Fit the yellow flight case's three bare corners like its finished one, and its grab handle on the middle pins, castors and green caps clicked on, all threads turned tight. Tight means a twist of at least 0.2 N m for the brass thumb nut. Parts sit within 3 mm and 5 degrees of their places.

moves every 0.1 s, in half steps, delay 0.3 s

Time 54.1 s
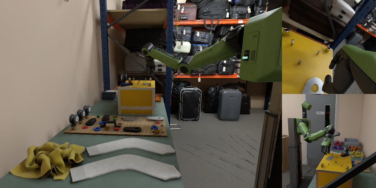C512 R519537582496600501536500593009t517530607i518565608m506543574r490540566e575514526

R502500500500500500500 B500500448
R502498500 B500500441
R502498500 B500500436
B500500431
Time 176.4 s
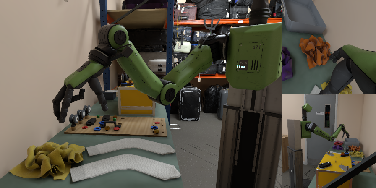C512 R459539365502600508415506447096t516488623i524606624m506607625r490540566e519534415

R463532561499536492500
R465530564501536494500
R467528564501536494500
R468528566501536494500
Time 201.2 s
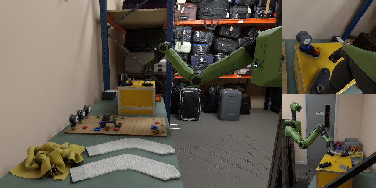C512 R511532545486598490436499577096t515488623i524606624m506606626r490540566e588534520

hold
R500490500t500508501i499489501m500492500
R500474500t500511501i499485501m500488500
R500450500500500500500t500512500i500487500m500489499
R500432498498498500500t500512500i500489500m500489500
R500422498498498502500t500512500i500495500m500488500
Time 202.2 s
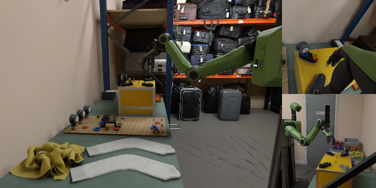C512 R511518545486598489435499576065t515507624i524586625m506588625r490540566e583525521

R498496500t500504500i500497500m500497500r500500499
Rt500497500i500501500m501500500r500500501
Rm500502501
Ri500502500r500500501
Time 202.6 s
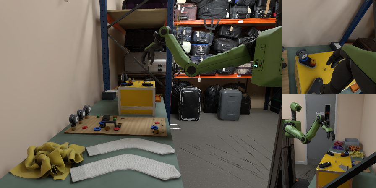C512 R511510545485598488435500576052t515515624i524582625m506582625r490540565e580519521

Rm500501500
hold
R500502498
hold
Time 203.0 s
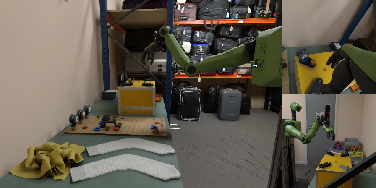C512 R511510545485598488434500576055t515512624i524582625m506582626r490540566e580519521

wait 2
B500500505
B500500519
R498500498500500500500 B500500534
B500500540
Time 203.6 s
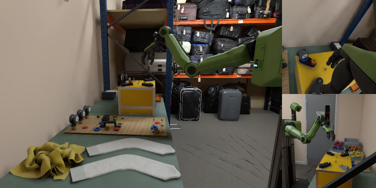C512 R511510545485598488434500576055t515512624i524582625m507583625r490540566e580519521

B500500532
B501500516
R503498507 B509500503
B523500498
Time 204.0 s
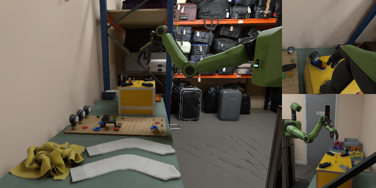C512 R503510532486598486428500570055t515512624i524582625m507583625r490540566e574519514

B538500498
R486508496 B548500500
B554500500
B554500500
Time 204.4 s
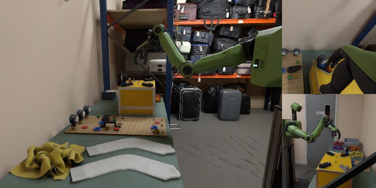C512 R498509528486598486427499568055t515512624i524582625m507583625r490540566e567519512

B548500500
B536500501
B522500501
B508500504
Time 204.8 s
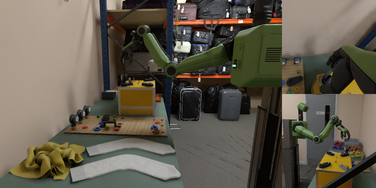C512 R471510530487598486427500568055t515512624i524582625m507583625r490540566e540519514

B500500516
B498500533
R499500496 B499500546
B500500547
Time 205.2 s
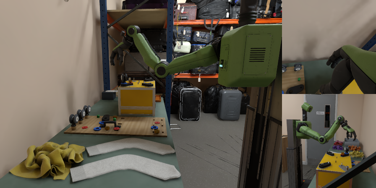C512 R461510529487598486426500567055t515512624i524582625m507583625r490540566e534519514

B500500535
B500500515
R505496507
R503498505
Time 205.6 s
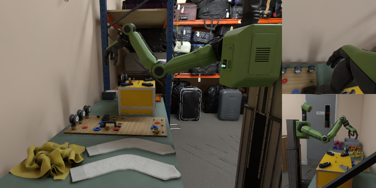C512 R453510509489598484419500558055t515512624i524582625m507583625r490540566e526519502

hold
hold
hold
hold
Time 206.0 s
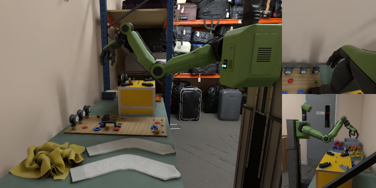C512 R452510505489598484417500556055t515512624i524582625m507583625r490540566e525519500

hold
hold
hold
R494514499504496499500
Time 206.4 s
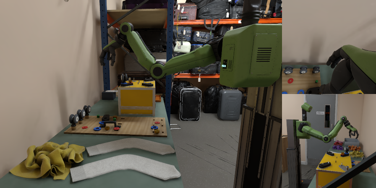C512 R452510505489598484417500556055t515512624i524582625m507583625r490540566e525519500

R488532502508490497500
R479560505513484496500
R473584506519476495500
R473600506523472495500
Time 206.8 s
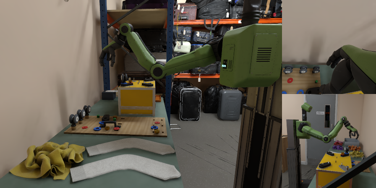C512 R451512505490598486416499554055t515512624i524582625m507583625r490540566e525520500

R475604506523472495500
R481606507523472493500
R485608508523472493500
R489610508523472495500
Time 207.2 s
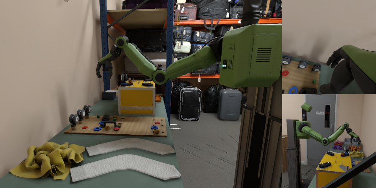C512 R446531507495600499407496538056t515512624i524582625m507583625r490540566e528527500

R495610507521472495500
R501610506521472493500
R505606507521472495500
R507596507517476496500
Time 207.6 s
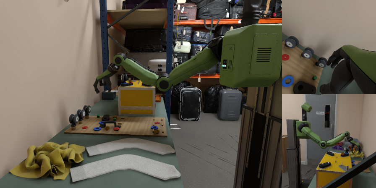C512 R443555510499599515401496516056t515512624i524582625m507583625r490540566e533537499

R507578505512484498500
R504550503506492499500
R502526500
R500508500
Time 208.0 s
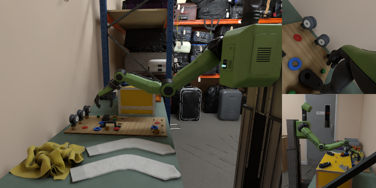C512 R444576512499596529400500497056t515512624i524582625m507583625r490540566e539545499

R500502500500500500500
hold
hold
hold
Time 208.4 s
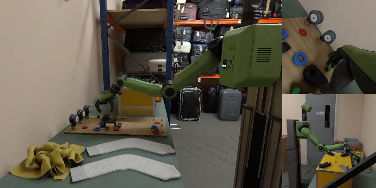C512 R444582512498595530400500495056t515512624i524582625m507583625r490540566e541547498

hold
hold
R500498500
hold
R500498500
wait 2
R500508500
R500518500
R502532500
R502540502
